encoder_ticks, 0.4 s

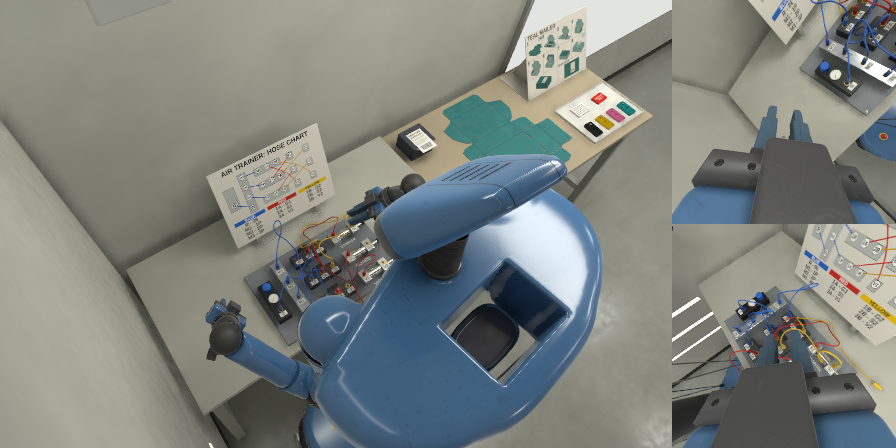R joints 26 -5 138 53 -110 -50, 416 -190 301, 45 62 -64, 81 -59 0, 22. L joints 32 -3 142 38 -109 -83, 432 284 306, 60 -31 -74, -79 -37 -49, 22. Torso joints 756. Base. Camera -129 447 1586, 37 -38 -85, -68 -73 4
2339,1989,3620,2652,800,1483,22,2413,2017,3659,2479,809,1104,22,756,0,0,2048

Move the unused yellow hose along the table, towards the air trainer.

2364,1985,3608,2620,803,1513,25,2413,2017,3659,2479,808,1104,22,756,0,0,2048
